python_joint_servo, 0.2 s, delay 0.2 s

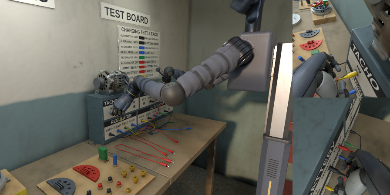R joints 50 4 -51 80 21 -98 150, 627 9 199, 42 53 -73, 7 -82 -56, 8, tips 17 31 106, 18 65 107, 7 43 73, -10 41 62, -22 40 56. L joints 41 50 -45 93 27 -83 132, 622 389 185, 51 -23 -82, -4 -97 25, 13, tips 17 -27 106, 17 -67 108, 7 -43 72, -10 -41 63, -22 -40 57. Torso joints 811. Base. Camera -129 1115 496, 59 -78 -21, -80 -60 0
right.servo_j([0.876, 0.076, -0.897, 1.392, 0.373, -1.703, 2.613])
right.gripper.move(0.008)
right.move_thumb(0.017, 0.031, 0.106)
right.move_index(0.018, 0.065, 0.107)
right.move_middle(0.007, 0.043, 0.073)
right.move_ring(-0.010, 0.041, 0.062)
right.move_little(-0.022, 0.040, 0.056)
left.servo_j([0.710, 0.874, -0.787, 1.618, 0.469, -1.445, 2.312])
left.gripper.move(0.013)
left.move_thumb(0.017, -0.027, 0.106)
left.move_index(0.017, -0.067, 0.108)
left.move_middle(0.007, -0.043, 0.072)
left.move_ring(-0.010, -0.041, 0.063)
left.move_little(-0.022, -0.040, 0.057)
torso.move(0.811)
base.move(0.000, 0.000, 0.000)

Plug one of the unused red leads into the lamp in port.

right.servo_j([0.882, 0.174, -0.978, 1.608, 0.494, -1.726, 2.339])
right.move_thumb(0.017, 0.030, 0.106)
right.move_index(0.018, 0.064, 0.107)
right.move_middle(0.007, 0.043, 0.074)
right.move_ring(-0.010, 0.041, 0.065)
right.move_little(-0.021, 0.039, 0.058)
left.servo_j([0.568, 1.145, -0.773, 1.820, 0.633, -1.183, 2.064])
left.move_middle(0.007, -0.043, 0.074)
left.move_ring(-0.010, -0.041, 0.064)
left.move_little(-0.022, -0.040, 0.058)
